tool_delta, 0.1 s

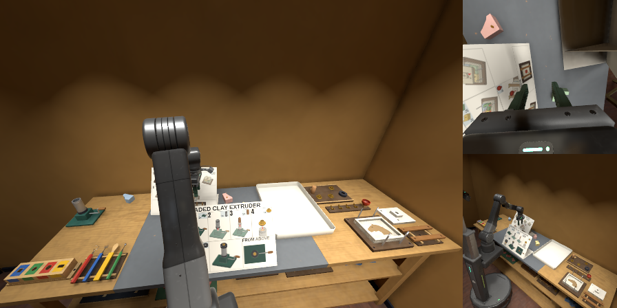R -189 570 666, 0 100 0, 0 0 -100, 48. Base. Camera 796, 0 45 89, 100 0 0

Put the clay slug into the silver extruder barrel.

R500500500 B485436500
